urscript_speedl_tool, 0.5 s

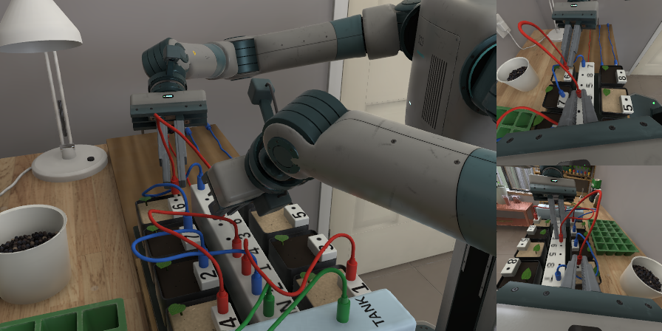R -120 371 674, 14 50 -85, -99 0 -16, 12. L -38 373 591, -37 70 61, 85 0 52, 12. Base. Camera 520, 0 46 89, 100 1 0

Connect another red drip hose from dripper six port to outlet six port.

speedl(in_tool([-0.003, 0.000, -0.003, 0.00, 0.00, 0.00]), a=5) # right
rq_move(254) # right
speedl(in_tool([0.005, 0.003, 0.002, 0.00, 0.00, 0.00]), a=5) # left
rq_move(255) # left
set_base([0.000, 0.000, 0.000])
